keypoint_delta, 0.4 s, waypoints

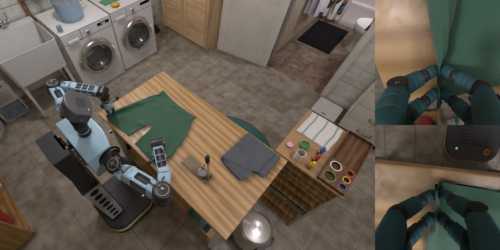R -170 1302 612, -2 100 -2, -80 -1 61, 0, tips 19 -8 132, 19 8 133, -19 5 132, -19 -10 133. L -557 1299 1003, -2 100 -1, 63 0 -78, 0, tips 19 10 131, 19 -5 131, -19 -5 130, -19 10 131. Base. Camera 1334, 0 82 57, 100 -1 0

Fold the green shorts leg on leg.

R498502496487499484487498484t500529482i500459469m500461470r500539471 L495503498484498483485499483t500475486i500534474m500534475r500464475 B500500500
